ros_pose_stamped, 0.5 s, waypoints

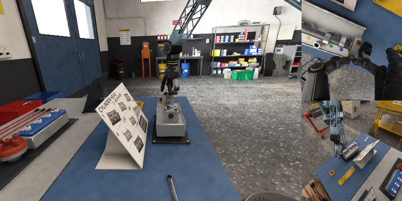R 752 119 175, 0 0 -100, 81 -58 0, 6, tips 0 -17 158, 30 105 171, 0 12 160, -30 104 172. Base. Camera 256 944 465, 60 -73 -33, -78 -62 -3
pose: {position: {x: 0.7524, y: 0.1193, z: 0.1747}, orientation: {x: -0.890, y: -0.456, z: -0.002, w: 0.001}}
gripper: {position: 0.0057}
thumb: {thumb_x: 0.0000, thumb_y: -0.0171, thumb_z: 0.1578}
index: {index_x: 0.0303, index_y: 0.1053, index_z: 0.1712}
middle: {middle_x: 0.0000, middle_y: 0.0119, middle_z: 0.1601}
ring: {ring_x: -0.0303, ring_y: 0.1045, ring_z: 0.1715}
base: {forward: 0.0000, left: 0.0000, turn_left: 0.000}

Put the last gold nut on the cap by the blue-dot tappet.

pose: {position: {x: 0.7505, y: 0.1190, z: 0.1734}, orientation: {x: -1.000, y: 0.011, z: -0.002, w: 0.001}}
gripper: {position: 0.0000}
thumb: {thumb_x: 0.0000, thumb_y: -0.0151, thumb_z: 0.1567}
index: {index_x: 0.0303, index_y: 0.1039, index_z: 0.1716}
middle: {middle_x: 0.0000, middle_y: 0.0079, middle_z: 0.1578}
ring: {ring_x: -0.0303, ring_y: 0.1048, ring_z: 0.1714}
base: {forward: -0.0004, left: 0.0000, turn_left: -0.001}
